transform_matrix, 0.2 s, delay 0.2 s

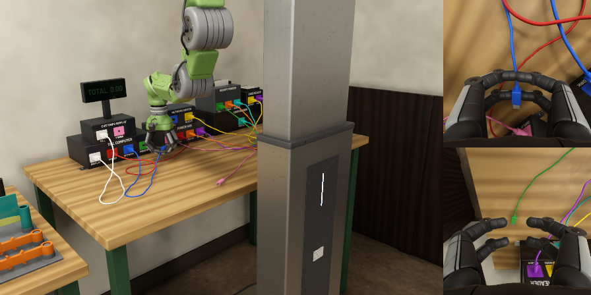R 406 -549 145, 0 0 -100, -2 100 0, 28, tips 19 -22 131, 18 22 131, -18 22 131, -18 -22 131. L 435 119 27, 0 0 -100, 80 60 0, 0, tips 17 4 128, 18 -5 129, -18 -12 128, -18 11 127. Base. Camera -724 810 477, 73 -61 -31, -65 -76 -2
right matrix: -1.000 -0.019 -0.002 0.406 -0.019 1.000 -0.004 -0.549 0.002 -0.004 -1.000 0.145; gripper: 0.028; thumb: 0.019 -0.022 0.131; index: 0.018 0.022 0.131; middle: -0.018 0.022 0.131; ring: -0.018 -0.022 0.131
left matrix: -0.600 0.800 0.001 0.435 0.800 0.600 0.000 0.119 -0.001 0.000 -1.000 0.027; gripper: 0.000; thumb: 0.017 0.004 0.128; index: 0.018 -0.005 0.129; middle: -0.018 -0.012 0.128; ring: -0.018 0.011 0.127
base: 0.000 0.000 0.000

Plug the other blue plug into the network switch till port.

right matrix: -1.000 -0.019 -0.001 0.406 -0.019 1.000 -0.004 -0.549 0.001 -0.004 -1.000 0.145
left matrix: -0.631 0.776 -0.001 0.429 0.776 0.631 0.001 0.111 0.001 0.000 -1.000 0.041; thumb: 0.019 -0.018 0.108; index: 0.018 0.029 0.092; middle: -0.018 0.024 0.095; ring: -0.018 -0.024 0.095
